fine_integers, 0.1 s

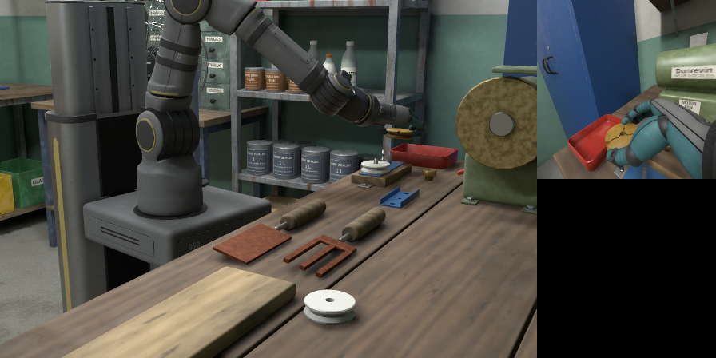R 368 365 87, -29 75 -59, 90 42 10, 45, tips 13 11 104, 18 65 105, 3 71 105. Base. Camera 1025 -797 312, -64 73 -25, 75 66 0
36775,36480,8701,-11805,-19748,-7232,4502,1307,1073,10441,1785,6540,10526,280,7132,10517,0,0,0

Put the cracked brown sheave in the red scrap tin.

36542,42242,8500,-12163,-19606,-7465,3005,1321,2833,10191,1705,5672,10406,380,6048,10311,-6,22,-2
